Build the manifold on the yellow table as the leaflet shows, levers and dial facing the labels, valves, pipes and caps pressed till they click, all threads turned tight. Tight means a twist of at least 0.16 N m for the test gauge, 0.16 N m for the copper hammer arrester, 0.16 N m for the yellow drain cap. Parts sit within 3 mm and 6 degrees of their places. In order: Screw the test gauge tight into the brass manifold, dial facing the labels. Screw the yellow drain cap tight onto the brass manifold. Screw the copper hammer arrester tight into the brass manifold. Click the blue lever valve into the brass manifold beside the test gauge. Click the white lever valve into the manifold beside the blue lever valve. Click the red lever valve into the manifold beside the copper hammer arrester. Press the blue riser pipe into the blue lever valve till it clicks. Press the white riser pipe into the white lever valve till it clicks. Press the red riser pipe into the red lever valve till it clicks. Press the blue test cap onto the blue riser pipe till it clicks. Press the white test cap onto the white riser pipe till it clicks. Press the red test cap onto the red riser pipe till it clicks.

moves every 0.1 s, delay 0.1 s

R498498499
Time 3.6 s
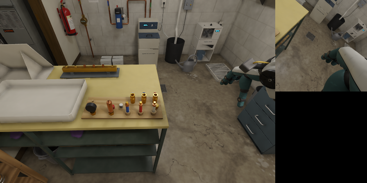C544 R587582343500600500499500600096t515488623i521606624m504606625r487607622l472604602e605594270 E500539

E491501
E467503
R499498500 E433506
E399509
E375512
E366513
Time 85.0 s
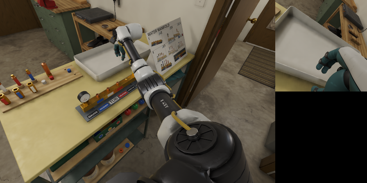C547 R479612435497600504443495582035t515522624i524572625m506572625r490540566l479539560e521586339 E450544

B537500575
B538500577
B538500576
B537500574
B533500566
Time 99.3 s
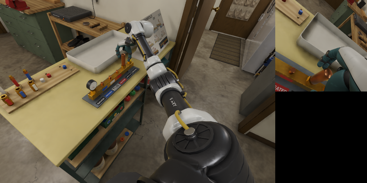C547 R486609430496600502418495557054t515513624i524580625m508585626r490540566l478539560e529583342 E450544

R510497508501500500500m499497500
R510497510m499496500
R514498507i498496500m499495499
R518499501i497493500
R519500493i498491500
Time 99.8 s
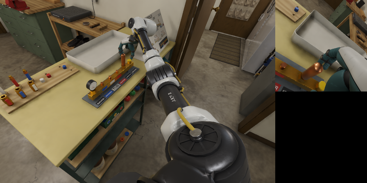C547 R490609435495600503417494556057t515513624i525587625m506582626r490540566l478539560e526577345 E450544

R515500485i499487500
R506499479i500485500
R496499477i501487499
R490499480i501494500
R490499484i501502500
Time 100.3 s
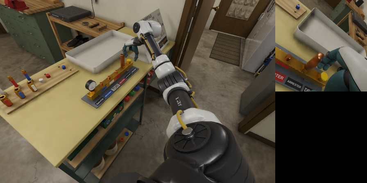C547 R494609430496600503418494557050t515513624i522575625m506581625r490540566l478539560e538583341 E450544

R486500486i501506501
R484501488i501506500
R485502491i501504500m504505501
Rm504509502
Rm503509502
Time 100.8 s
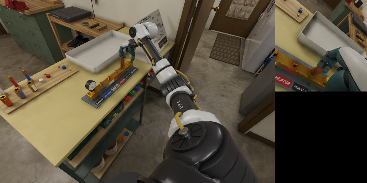C547 R489609425495600504418493557049t515513624i523579625m505574624r490540566l478539560e540586340 E450544

Rm502509502
hold
R499500500m500508501
R496500500
R494500501
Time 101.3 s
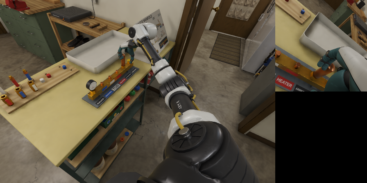C547 R489609425495600503418494556052t515513624i524580625m509580625r490540566l478539560e539586340 E450544

R494499501m498504500
R495498502m498501500
R496498502m497499500
R497497503m498498500
R498497504m498497500
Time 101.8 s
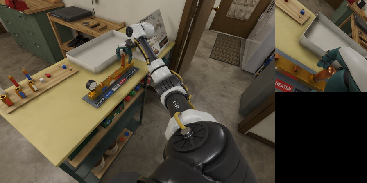C547 R486610426495600503418495556055t515513624i524580625m507585626r490540566l478539560e535586340 E450544

R499497505
R500498505m499497500
R501498504m499496499
R503498504
R504498504m499495499
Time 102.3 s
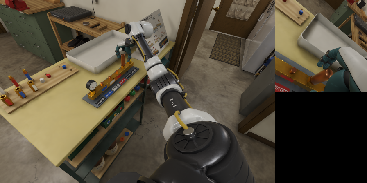C547 R485610429495600503417495556054t515513624i524580625m506584626r490540566l478539560e530584342 E450544

R505497504
R507498503m499494499
R508498503m499493499
R508498502
R508498502m499491499
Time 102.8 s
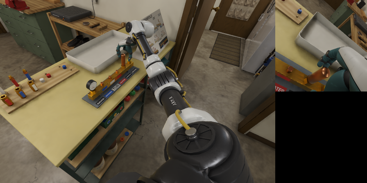C547 R486610431495600503417494556055t515513624i524580625m506585626r490540566l478539560e529582343 E450544

R507498502m499489499
R505497503
R505497504i499497500m500489498
R506498504i499496500m500490498
R506498503i498495500m501493498
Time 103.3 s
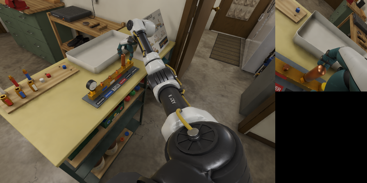C547 R488610433495600503418495556054t515513624i525584625m505579626r490540566l478539560e527580343 E450544

R506498502i498493500m501497499
R507498501i498492500m501502500
R508498500i499491500m500506501
R508498499i499490499m500507501
R508498498i499489499m500505501
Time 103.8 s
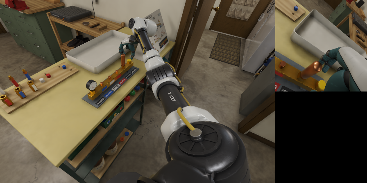C547 R490610435495600503418494556053t515513624i524585626m506576624r490540566l478539560e526577344 E450544

R508498497i499488499
R508498495i500488499
R507498493
R506499492i501491500
R504499492
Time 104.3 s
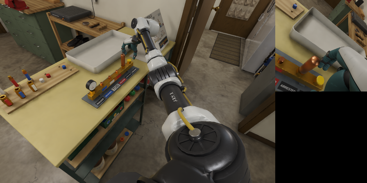C547 R493610435496600503418495557050t515513624i522576625m506580625r490540566l478539560e528577344 E450544

R503499492i502499500
R502499492i502502500
R502499491i502505501
R501499491i501506501
R500499491i501507501
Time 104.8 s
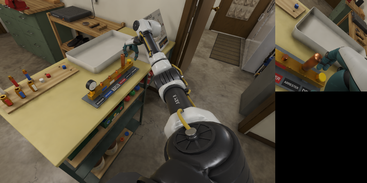C547 R495610433496600503418495557048t515513624i523572625m506580625r490540566l478539560e534580343 E450544

R499498492i501507500
R498498492i501507500
R496498492i502508500
R496499492
R495499492i502508500
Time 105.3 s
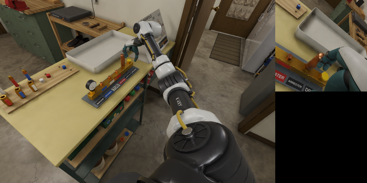C547 R495610430496600503418495557051t515513624i523577625m506580625r490540566l478539560e538583342 E450544

R495499493
R494499493i501507500
R493499492i500507500
R493499491
R500498499500500500500i500504500m502504501
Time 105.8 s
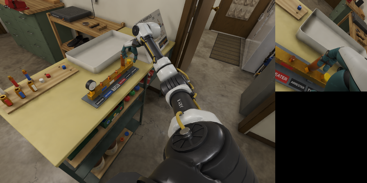C547 R493610428496600504418494557052t515513624i525582625m504578625r490540566l478539560e540584341 E450544

R501499501500499500500
R501500501i499500500m503506501
Ri498500500m503506501
Ri498499500
Ri498499500m502506500
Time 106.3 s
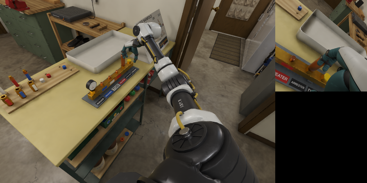C547 R494610428495600504418494557053t515513624i525583625m506578625r490540566l478539560e541584341 E450544

R498500498499499500500i499499500m502506500
R500501496i499499500
R499501494i500498500m501507501
R493501487
R483500482m501504501
